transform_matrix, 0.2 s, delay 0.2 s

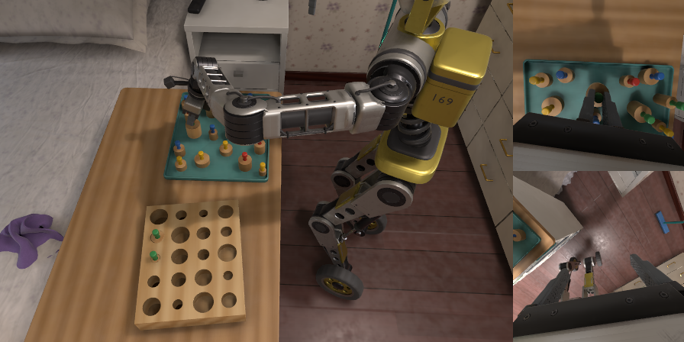R 380 -270 249, 0 0 -100, 0 -100 0, 110. L 567 244 87, 30 8 -95, 24 -97 0, 14. Base. Camera 13 878 923, 28 -53 -80, -89 -46 -1
right matrix: 1.000 -0.001 0.000 0.380 -0.001 -1.000 0.000 -0.270 0.000 0.000 -1.000 0.249; gripper: 0.110
left matrix: 0.921 0.245 0.302 0.567 0.232 -0.970 0.078 0.244 0.312 -0.002 -0.950 0.087; gripper: 0.014
base: 0.000 0.000 0.000

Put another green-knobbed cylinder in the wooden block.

right matrix: 1.000 -0.001 0.001 0.379 -0.001 -1.000 0.000 -0.270 0.001 0.000 -1.000 0.250
left matrix: 0.889 0.352 0.293 0.549 0.334 -0.936 0.112 0.299 0.313 -0.001 -0.950 0.146; gripper: 0.000
